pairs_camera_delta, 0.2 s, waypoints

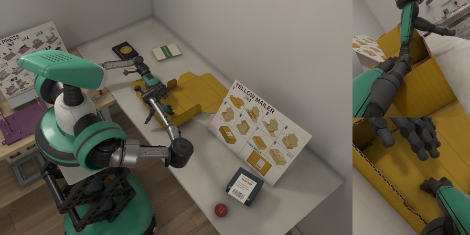R -107 7 1557, -23 76 60, 66 -34 67, 96, tips 20 -17 121, 21 130 107, 4 132 106, -12 131 104, -31 125 83. L -123 -109 1671, 22 89 41, -55 -23 80, 29, tips 55 -104 74, 27 -143 97, 4 -153 102, -18 -145 98, -40 -123 85. Base. Camera 2061, -1 -61 -79

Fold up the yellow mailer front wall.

R: position x=-3 y=+15 z=+8 rotation rx=-4.5 ry=-3.1 rz=+2.9 thumb thumb_x=-5 thumb_y=+16 thumb_z=+5 index index_x=+0 index_y=-1 index_z=+0 middle middle_x=-1 middle_y=-6 middle_z=+5 ring ring_x=+0 ring_y=+0 ring_z=+0 little little_x=+0 little_y=-1 little_z=+1 | L: position x=+1 y=+4 z=+4 rotation rx=+0.0 ry=+0.2 rz=-0.1 grip=+1 thumb thumb_x=+2 thumb_y=+1 thumb_z=+0 index index_x=+0 index_y=-1 index_z=-1 middle middle_x=+0 middle_y=+1 middle_z=+1 ring ring_x=+0 ring_y=+0 ring_z=+0
